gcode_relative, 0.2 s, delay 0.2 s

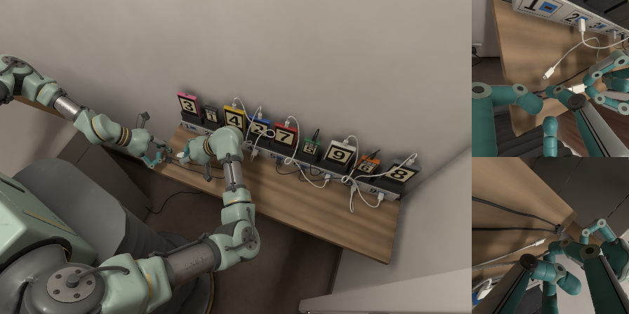R 452 16 859, -23 65 -73, -24 69 69, 12, tips 0 28 99, 7 2 141, -7 2 141. L 437 91 847, 46 -50 -73, 49 -54 68, 10, tips 0 0 147, 16 -10 108, -17 -10 109. Base. Camera 197 -426 1705, 36 31 -88, 58 -81 -5

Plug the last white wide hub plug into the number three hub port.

T1 G91 G1 X0.0 Y0.0 Z0.0 A0.0 B0.0 C0.0 S13.5
T2 G91 G1 X6.0 Y-4.4 Z-5.2 A0.0 B0.0 C-0.4 S10.3
